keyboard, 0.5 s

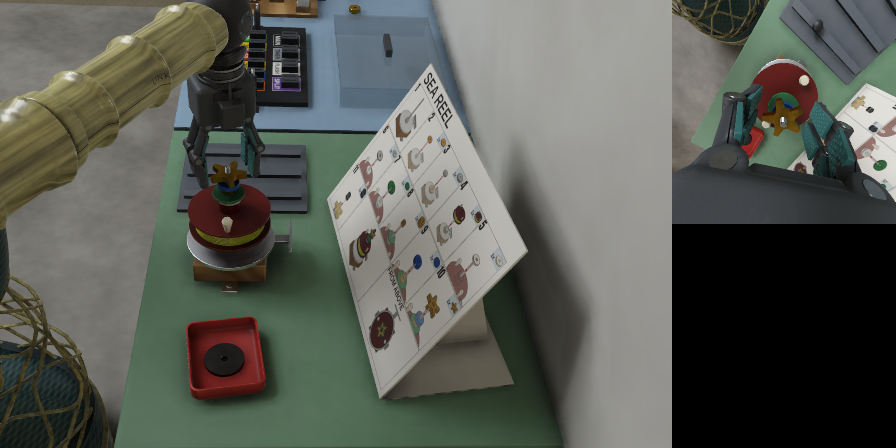R -121 699 900, 0 100 0, 91 0 42, 64. Camera 881, 4 67 74, 100 -6 0

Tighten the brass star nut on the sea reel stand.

> a2 s7 q59
